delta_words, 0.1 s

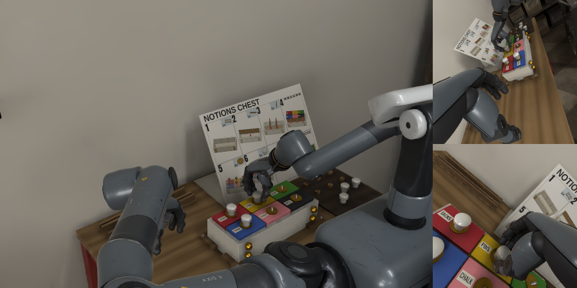R 115 819 1136, 1 100 0, -66 0 75, 29, tips 17 25 124, 26 69 124, 6 70 125, -13 42 60. L -112 727 845, 0 100 1, -43 0 -90, 66, tips 17 -6 124, 27 -88 125, 6 -88 125, -13 -40 67. Base. Camera 936, 0 50 87, 100 0 0

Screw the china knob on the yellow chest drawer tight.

R right 1 up 1 away 1 ccw 22 open 1t500500500i500500500m500500499r500498505 L right 0 open 1t500500500i501499500r500500500 B500500500
